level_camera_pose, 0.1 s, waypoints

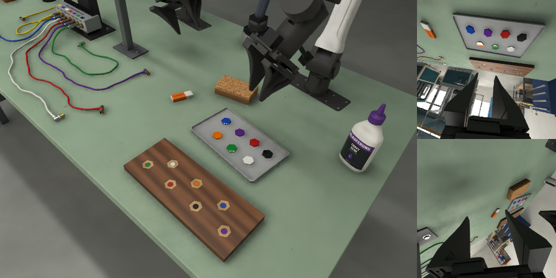R -57 445 911, 20 76 -62, 81 -48 -33, 75. L 115 402 529, -60 76 -26, 50 9 -86, 34. Camera 545, 1 72 69, 100 -2 0
R486611478520576438581452467075 L529601382440576474550509414034

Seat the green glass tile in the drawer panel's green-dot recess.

L521608377438577487524504403034
